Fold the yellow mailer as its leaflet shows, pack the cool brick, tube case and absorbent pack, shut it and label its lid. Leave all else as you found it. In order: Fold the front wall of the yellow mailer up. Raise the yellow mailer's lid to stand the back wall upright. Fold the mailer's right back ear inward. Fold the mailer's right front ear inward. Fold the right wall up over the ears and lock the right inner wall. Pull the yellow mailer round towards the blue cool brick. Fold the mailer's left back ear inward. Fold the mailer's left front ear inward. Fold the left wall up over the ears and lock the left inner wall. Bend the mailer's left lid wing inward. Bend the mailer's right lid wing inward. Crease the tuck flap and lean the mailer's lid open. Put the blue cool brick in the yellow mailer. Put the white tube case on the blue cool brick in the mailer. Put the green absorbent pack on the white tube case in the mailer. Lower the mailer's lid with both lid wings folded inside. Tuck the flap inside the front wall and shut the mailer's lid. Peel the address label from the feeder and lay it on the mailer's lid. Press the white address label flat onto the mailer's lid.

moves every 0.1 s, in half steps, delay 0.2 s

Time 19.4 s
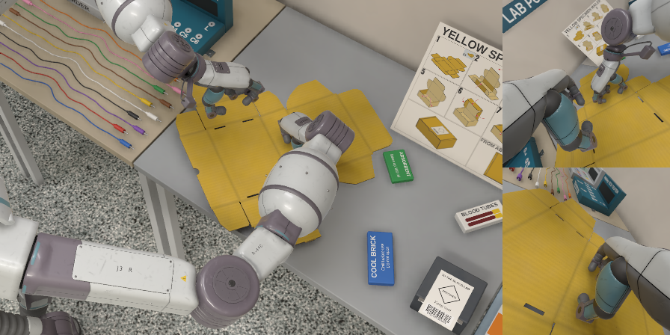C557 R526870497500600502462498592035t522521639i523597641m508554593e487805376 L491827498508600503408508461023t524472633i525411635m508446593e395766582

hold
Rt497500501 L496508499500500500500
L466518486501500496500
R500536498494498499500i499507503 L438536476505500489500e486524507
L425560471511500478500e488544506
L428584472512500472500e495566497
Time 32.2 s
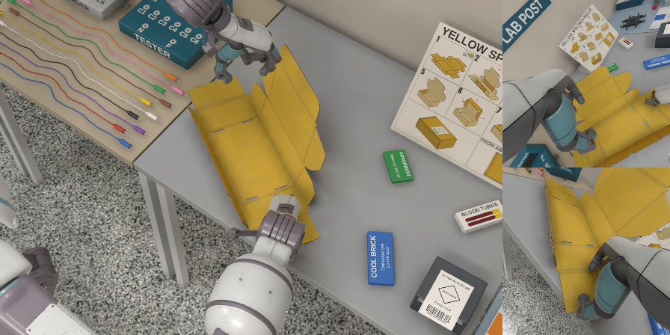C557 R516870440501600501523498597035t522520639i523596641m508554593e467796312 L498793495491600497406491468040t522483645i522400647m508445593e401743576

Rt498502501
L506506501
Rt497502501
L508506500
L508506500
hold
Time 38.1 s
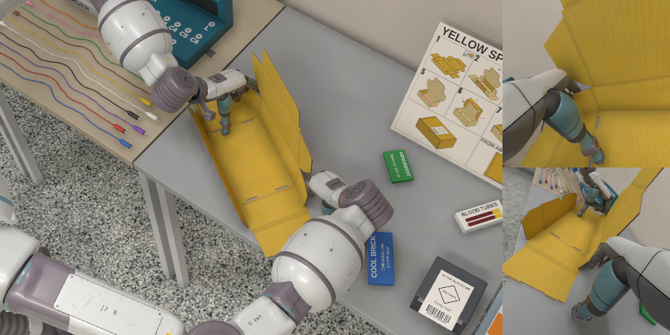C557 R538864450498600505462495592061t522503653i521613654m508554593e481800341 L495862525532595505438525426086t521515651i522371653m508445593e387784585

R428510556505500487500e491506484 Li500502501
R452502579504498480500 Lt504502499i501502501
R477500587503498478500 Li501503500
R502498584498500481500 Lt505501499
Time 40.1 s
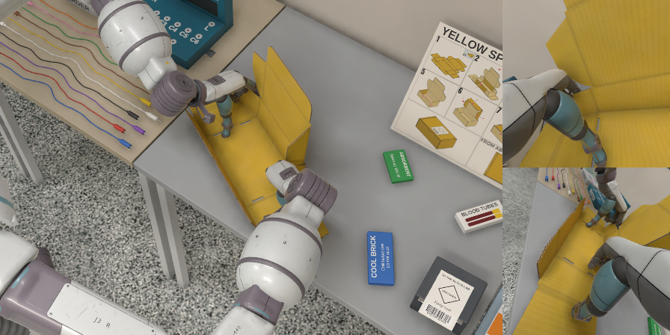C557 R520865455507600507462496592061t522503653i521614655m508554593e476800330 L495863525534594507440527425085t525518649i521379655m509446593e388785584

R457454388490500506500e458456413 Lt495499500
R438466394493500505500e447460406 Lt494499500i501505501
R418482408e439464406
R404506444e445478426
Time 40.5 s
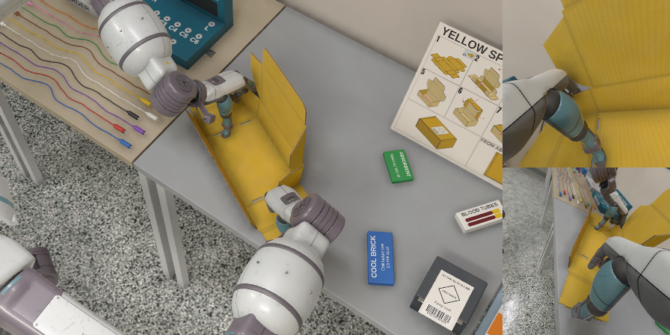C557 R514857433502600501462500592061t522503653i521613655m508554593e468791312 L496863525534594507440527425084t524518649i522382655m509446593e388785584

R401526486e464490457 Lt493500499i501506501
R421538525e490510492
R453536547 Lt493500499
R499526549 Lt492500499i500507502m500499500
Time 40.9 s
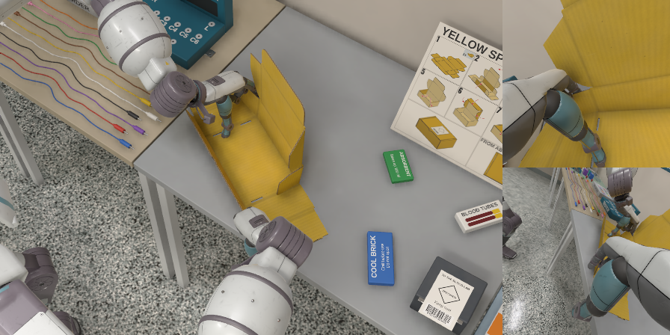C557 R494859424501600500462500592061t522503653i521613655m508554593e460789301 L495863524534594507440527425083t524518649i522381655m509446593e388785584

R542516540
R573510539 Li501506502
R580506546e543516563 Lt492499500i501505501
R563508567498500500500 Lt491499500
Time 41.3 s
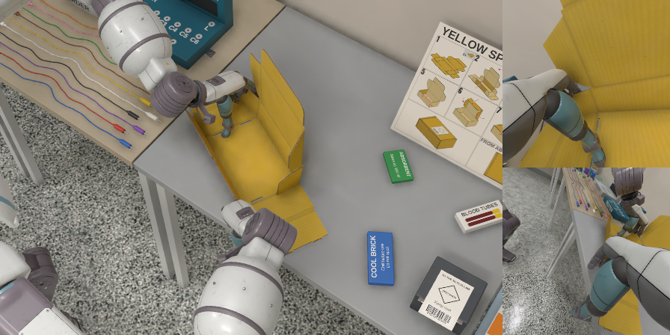C557 R494863432500600500462500592061t522503653i521613655m508554593e464793307 L496863524534594507440527425084t524518648i522381655m509445593e388785584

R538510586 Li501505501
R501510595 Li501504500m499500500
R472506588i500505499 Li501503501m499500500
R450512575i498511498e519512541 Lt493501499i501504501
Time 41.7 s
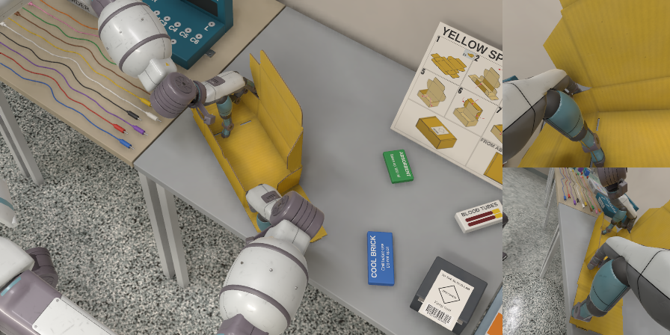C557 R506863446500600501461499592057t522503653i523606656m508554593e474798323 L496863524534594507441527424084t522518648i522380655m509445593e388785584

R439518560i498516497e514508530 Lt500506498m500500501
R454516543i497519497 Lt506508498i502509502
Ri496521496 Li502510503
R496506509i498510498 Lt511508499i501509502
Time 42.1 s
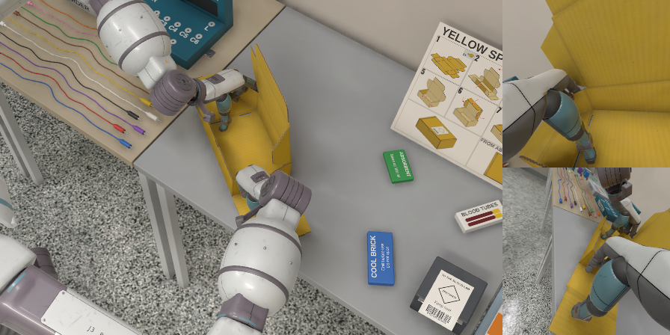C557 R497864457500600503461497592058t522503653i523608655m508554593e475800328 L495862525534594507440527425077t508509650i522377654m508446592e387784584

Ri499505499 Lt513508499
Ri500501500 Lt516506499m500499501
Ri501499500 Lt517503499i499506501
Ri501497501 Lt519504500
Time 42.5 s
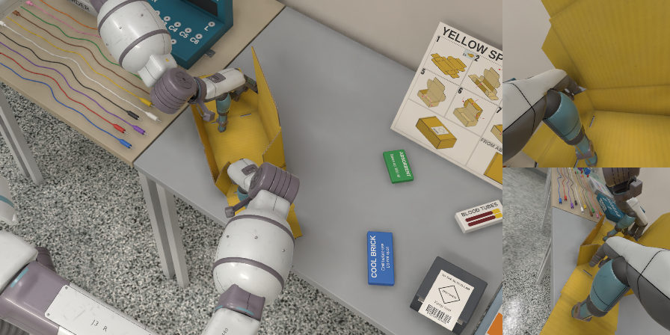C557 R495865459501600500462500592065t522503653i520621653m508554593e476800329 L495862525532595506438526426080t510515649i523381655m508446593e387784585

Ri501496501 Lt519503501
Ri501495501 Lt517502502
R506504499i502495501 Lt514500502
R506506499 Lt512499502i500505501
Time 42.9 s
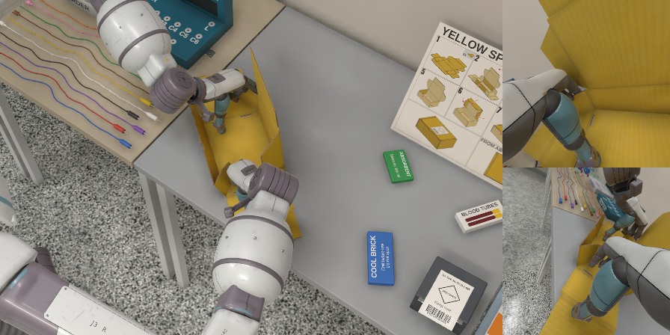C557 R495865459501600500462500592064t522503653i520618653m508554593e476800329 L495862525532595506438526426083t517517648i522381655m508446593e387783585

R506506501i501498501 Lt510498501
Lt508496502
Lt507495502m501499501
Lt504494502
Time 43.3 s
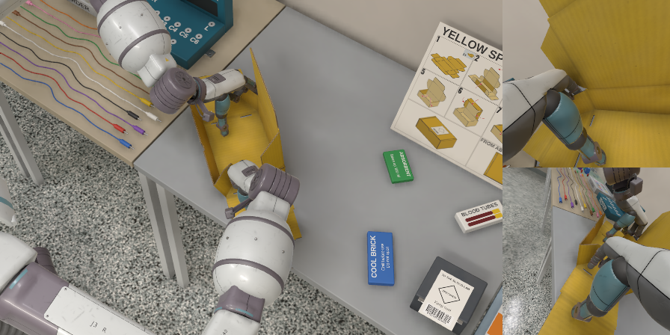C557 R495865459501600500462500592061t522503653i522613655m508554593e476800329 L495862525532594506438526426083t524517650i522381655m508446593e387784585

Lt502494502
R509502498t500503500i500499500 Lt500494502i500505501m500499501
R532498487t500506500i500496499 Lt499494502
R558490470500500502500t500509500i500493500 Lt496494501
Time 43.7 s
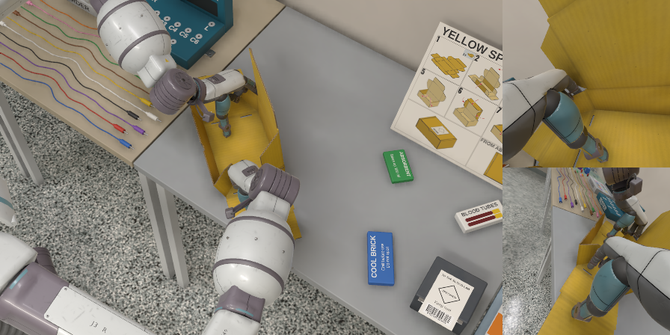C557 R495865459501600500462500592061t522503653i522612655m508554593e476800329 L495862524533594506438526426080t529514652i522381655m509446593e388784584

R570484444502500502500t500509496i500491496 Lt495494501i500505501
R572482426503500503500t501511489i500490491e484480460 Lt494494501m499499500
R580490417507500504500t502511483i502490485e482486461 Lt493493501
R586502425511500507500i503491485e485498474
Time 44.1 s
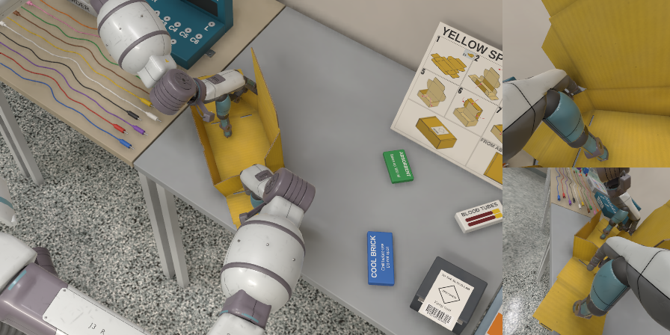C557 R506863451500600501462499592045t522513651i522602653m508554593e474798325 L495862524533594506439526425080t528514652i522381655m509445593e388784584

R573528440509500506500t501506491i502492490e489510487 Lt493493501
R551544456t501506496i501497496 Lt492492501
R525536479t500501499i499502500 Lt492491502
R510516494t500504498i500498498m500500499 Lt492491502m500500501
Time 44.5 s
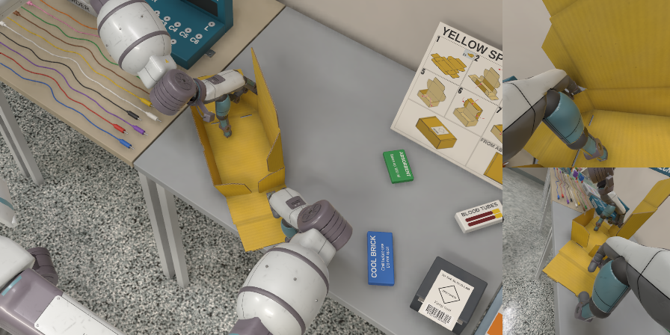C557 R520864437496600507462492592028t524524635i525590636m508554593e472799321 L495862524533594505439526425080t527513652i522380655m508445593e388784584

R503504503t500497500i501498500m501500500 Lt491490502i501506502
Rt500501499m501500500 Lt491492501
Rt500504499i500497499m500500499 Lt490493500
Rt501510498i501493498m500500496 Lt489495500
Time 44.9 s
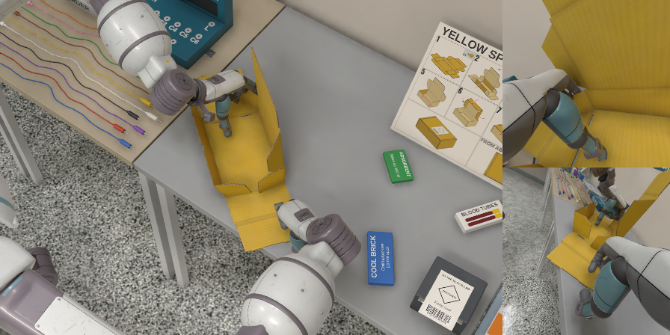C557 R522867435497600507462492592026t524526633i525589635m509554593e472799321 L495862524533594505440526424081t527513652i521378655m508445593e388784584

Rt500499500i500499500m499500500 Lt489494500i501508502
R503502505t500497501i500503501 Lt489495499
Li501507501
Rm500500501 Li501506501
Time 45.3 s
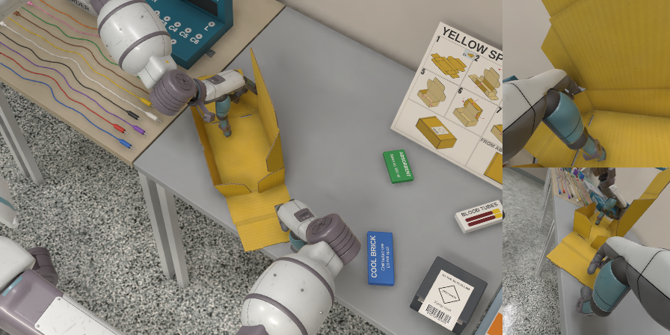C557 R522867435497600507462492592017t525532632i526584634m509554590e472799321 L495862524533594505440526424080t525513651i522377655m508446593e388784584

Lt490495500
Lt492496500i501504501
Lt494497500
Lt496497500
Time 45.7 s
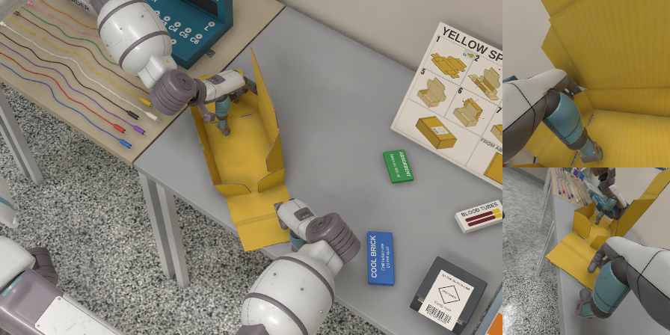C557 R522867435497600507462492592024t524528633i525589635m508554593e472799321 L495862524533594505440525424078t519510651i522379655m508445593e388784584

Lt498498500i501505501
Lt499498501m500500499
Lt500498501
Lt500498501i501506502
Lt501498500i501504501m500500501
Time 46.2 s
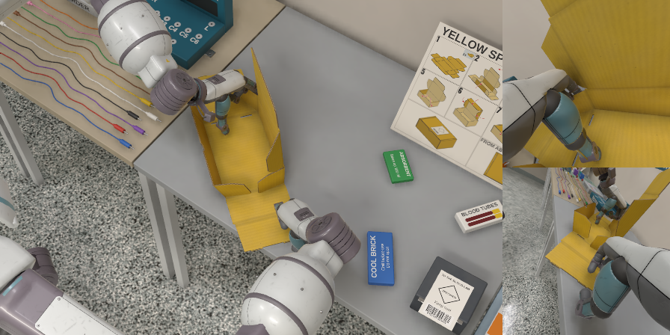C557 R522867435497600507462493592024t524528633i525589635m508554593e472799321 L495862524532595505439525425076t518510651i522380655m508446592e388784584

Lt502498500i501505501
hold
Lt502499501i500505501
Lt503499501i500506502
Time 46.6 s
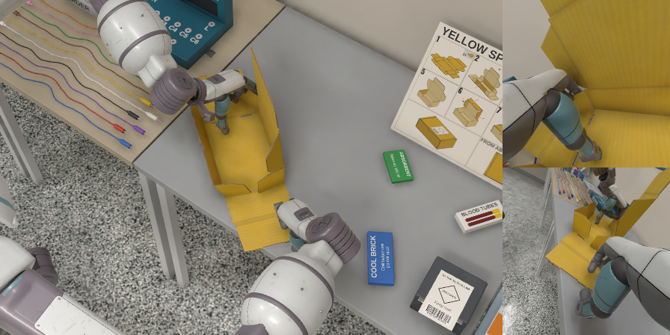C557 R522867435497600507462493592024t524528633i525589635m508554593e472799321 L495862524532595505439525425076t519510651i523380655m508446593e388784584

Lm500499501
Lt504498501i500506501
Li500507501
Lt505498501i500505501
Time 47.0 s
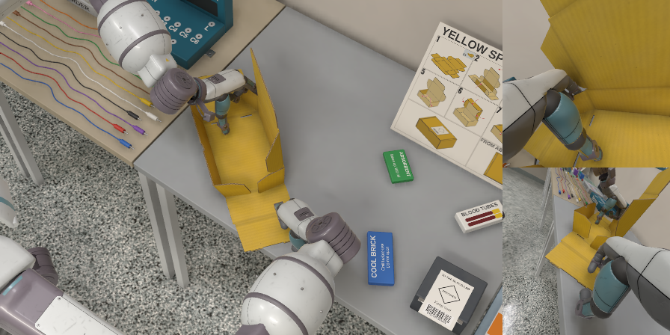C557 R522867435497600507462493592024t524528633i525589635m508554593e472799321 L495862524532594506439525425077t519510652i522379655m508446593e388784584

Lt505499500
hold
Lt506499500i500504500
hold
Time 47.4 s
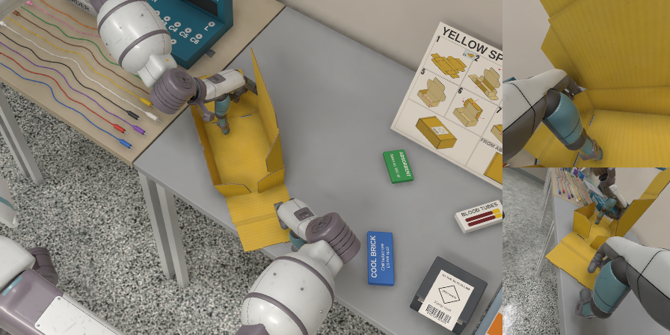C557 R522867435497600507462493592024t524528633i525589635m508554593e472799321 L495862524532595505438525426077t520510651i522379655m508446593e388784585

hold
R487510505500504500500 Lt506500501i499505502
R465520509502510500500 Lt507500501i500506502
R448528511502516500500 Li500505501
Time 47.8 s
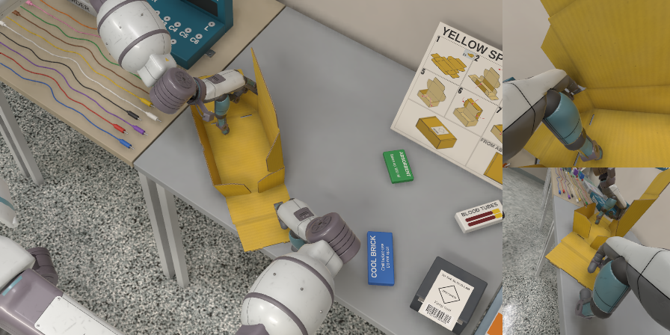C557 R521867436497600507463493592024t524528633i525589635m508554593e471799321 L495862524532595505438525426077t520510651i522379655m508446593e387783585

R444528512502518500500 Li500506501
R461524510500512500500 Lt507498500i499503500
R484522507500506500500
R501516506 Lt508499500
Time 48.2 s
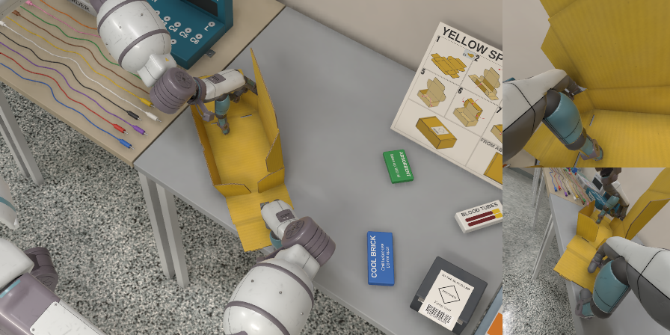C557 R511872438498600508472492596024t524528633i525589635m508554593e467800315 L495862524532595505438525426077t521510652i522380655m508446593e387784585

R502512509 Li500504501m501499500
R501512515i499501501e507500508
R500512516 Lt507500500
R500510518 Lt506500500
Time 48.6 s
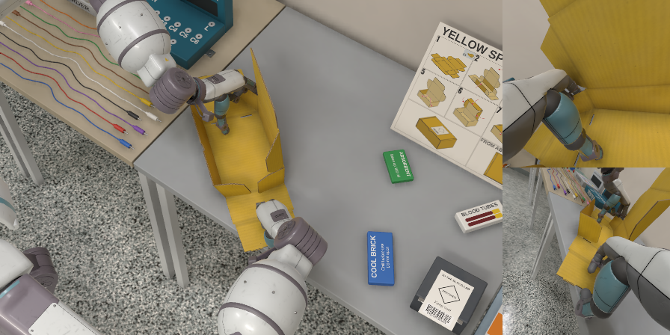C557 R510873439498600508473492596023t524528633i526587634m508554593e467800315 L495862524532595505437525426077t521509651i522379655m509445593e387783585

R498510520
R498512520t499502500i499502501 Lt506500500i501505501
Lm499500500
Rt499505499 Lt506500501i501506502
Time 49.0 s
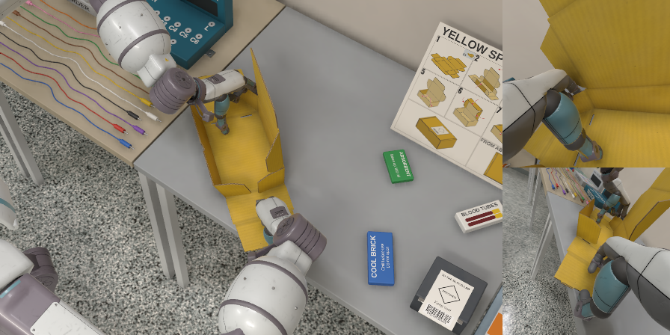C557 R510872440499600507474493596027t525524634i525589635m508554593e468800316 L495862524532595505438525426077t520509651i521379655m509445593e387784585

Rt498506499i499500500 Li501507502
Rt498504498 Li501506502
Rt499506498i500497499m500500499 Li501507501
Rt500510497i501493498m500500496 Li500506501
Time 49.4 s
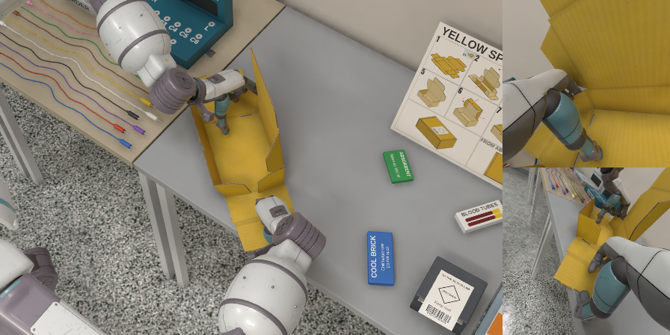C557 R510872440499600507474493596028t525523634i525589635m508554593e468800316 L495862524532595506438525426077t520510651i522379655m509446592e387784585

Rt500514496i502489496
Rm500500496 Li500504501
Rt499504500i499506502m500500503
R498510516t499504499 Lm499500501
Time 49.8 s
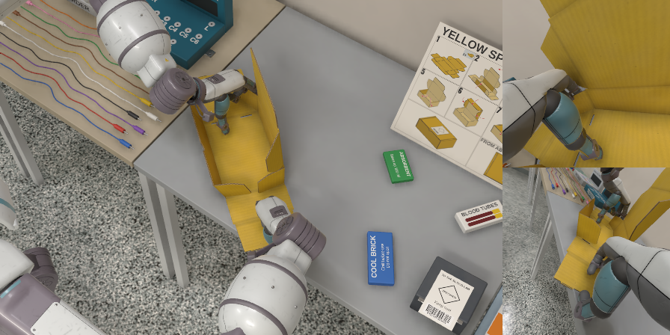C557 R510872440499600507474493596022t525524634i527579632m508554589e468800316 L495862524532595506438525426076t520509652i522380655m509446592e387784585

R498500516t499505499m500500504
R498488516
R498472520t499506497 Lm500500501
R496456526t499508496
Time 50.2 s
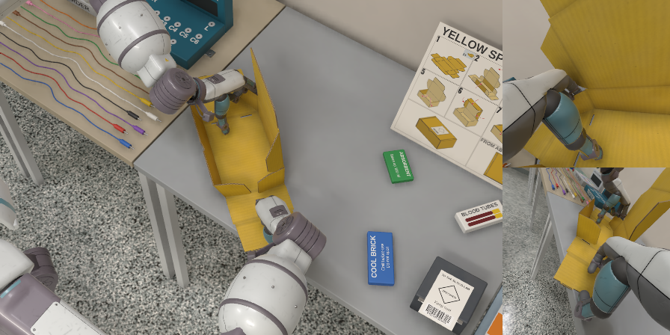C557 R510871440498600507473493596027t525524636i525588635m508554593e468800316 L495862524532595506438525426076t520510652i522379655m508446593e387784585

R491448541t499509495
R487450557t499510494e521486525 Li500504501m501499501
R484462570t499511494e527492537
R483474574t499511495e526498539 Lt506500500m501499500
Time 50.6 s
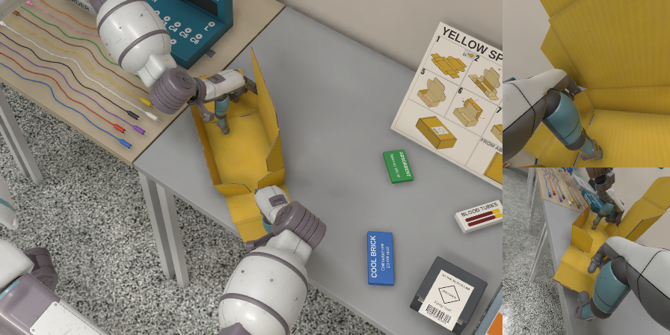C557 R509860444499600507474493596028t524523634i525588635m508554593e470797317 L495862524532595506438525426076t520509652i522379655m508446593e387784585

R489474539501506504500t499508498 Lm500499500
R498462491501516506500t500504501
R503460460500528508500t501499502
R495476456500534508500t501495504
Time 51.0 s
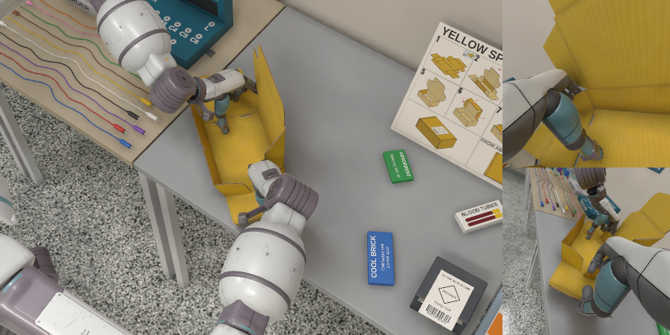C557 R506854453498600507476492597017t523534629i525588635m508554593e473796322 L495862525532595505438525426078t521510651i522379655m509446593e387784585

R493492459500538510500t501494503
R494496462500540510500t500495502
R496496462500540510500
R495494460500540508500e464472449
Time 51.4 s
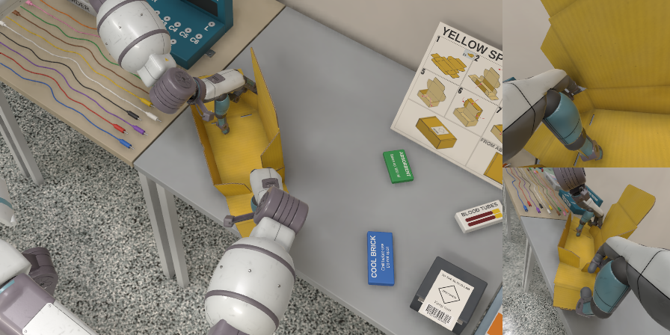C557 R504848443493599508504492600022t524529633i525588635m508554593e466790309 L495862524532595505438525426077t520510651i522378655m509445593e387784585

R495494460502538509500e462468449
R495494460502538509500e460474450 Li500504501m499500500
R495494460502538509500e459478454
R492496461502538509500
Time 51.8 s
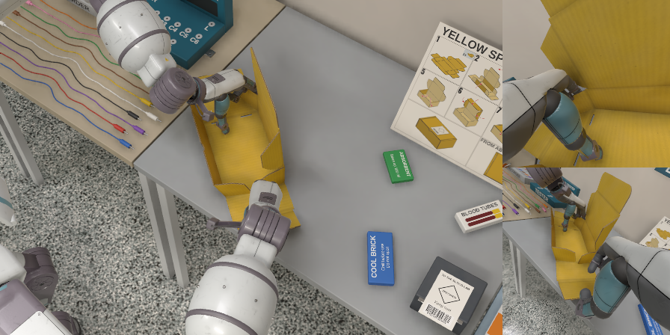C557 R502846435490599511532492595023t524528633i525588635m508554593e459784299 L495862524532595505438525426077t520510651i522378655m509446593e387784585

R497498475503526505500
hold
hold
R505504503500500502500
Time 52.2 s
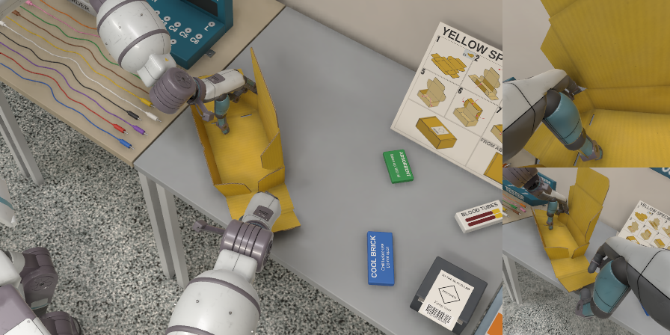C557 R500845429489598515549492587023t524528633i525588635m508554593e453782293 L495862524532595505438525426077t520509651i522378655m508446593e387784585

hold
Lm501499501
Rt500499501i499502502
Rt501493510i498510512 Li501504501
Rt501479519i496525518
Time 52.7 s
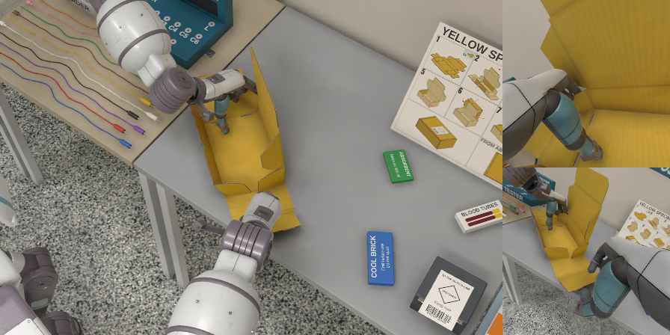C557 R500845430489598515549492587023t524528633i525588635m508554593e453782293 L495862524532595505438525426077t520509651i521378655m508446593e387784585

Rt499468517i498532514
Rt500468508i500525505
Rt498479500i501512500
Rt498491499i500506499
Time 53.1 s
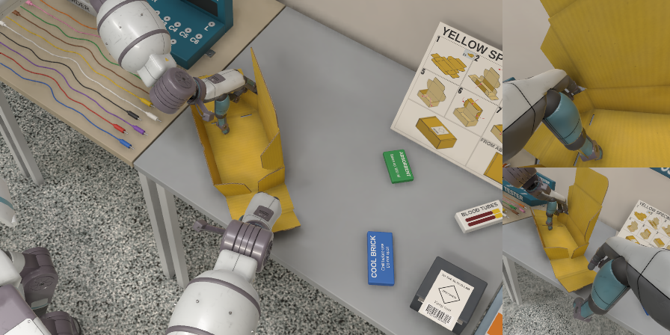C557 R500845430489598515549492587057t524507651i521614653m508554593e453782293 L495862524532595505438525426077t520509651i522378655m509445593e387784585

hold
Rt499499500 Lm499500500
hold
hold
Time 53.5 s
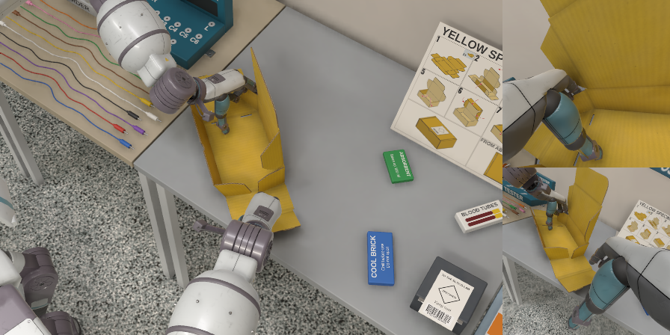C557 R500845430489598515549492587085t522487652i522629653m508554593e453782293 L495862524532595505438525426077t520509651i522378655m509445593e387784585

hold
hold
hold
hold
Lm501500500
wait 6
Li500504501m499500500
hold
hold
Lm500499501
hold
hold
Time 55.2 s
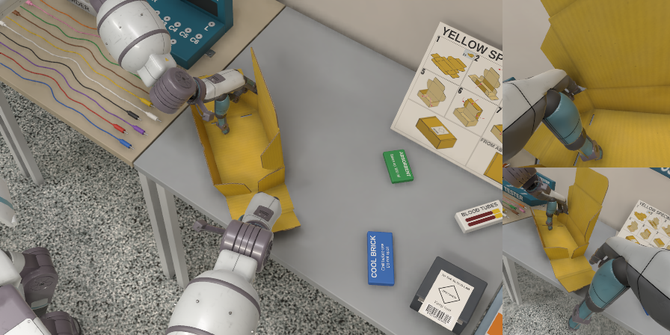C557 R500845430489598515549492587085t522486652i522629653m508554593e453782293 L495862524532595505438525426077t520509651i522378655m508446593e387784585

hold
Li501505501
hold
hold
hold
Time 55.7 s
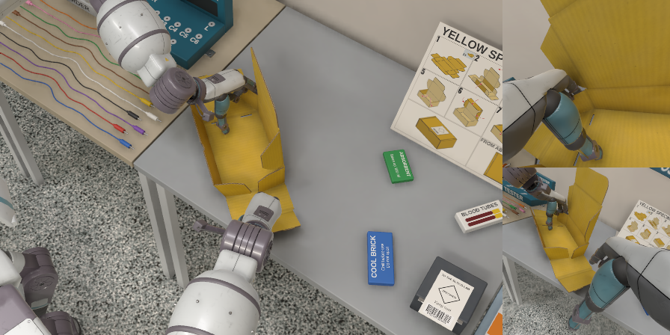C557 R500845430489598515549492587085t522486652i522629653m508554593e453782293 L495862524532595505438525426076t520509651i522379655m508446593e387784585

hold
hold
Li501505501
hold
Lm501500500
Li500506501
Li500505501
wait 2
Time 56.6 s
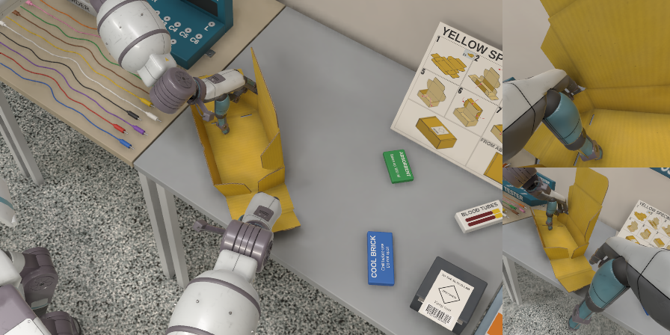C557 R500845430489598515549492587085t522486652i522629653m508554593e453782293 L495862524532595505438525426075t520509651i522381655m509446593e387784585

Li501505501
Lm499499501
Li501506501
hold
hold
Li500506502
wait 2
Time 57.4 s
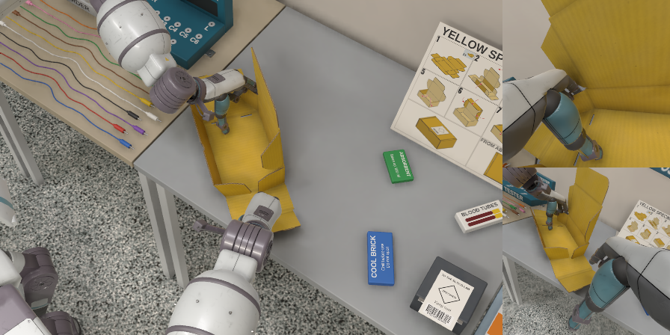C557 R500845430489598515549492587085t522486652i522629653m508554593e453782293 L495862524532595505438525426075t520509651i523381655m508446593e387784585

hold
Li500509501
Li500508501
hold
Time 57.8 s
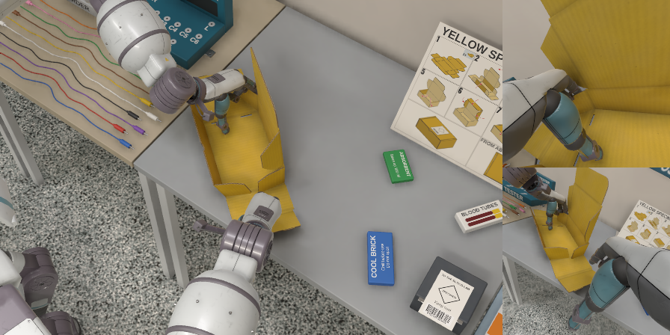C557 R500845430489598515549492587085t522486652i522629653m508554593e453782293 L495862524532595505438525426077t520510651i522380655m508446593e387784585

Li499507502
Li499508502
Li500507501
Li500508501
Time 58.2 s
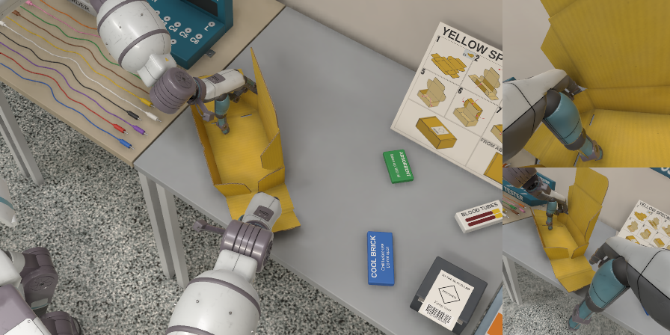C557 R500845430489598515549492587085t522486652i522629653m508554593e453782293 L495862524532595506438525426077t520510651i522379655m508446593e387784585

Lm500499501
hold
Li500505501
hold
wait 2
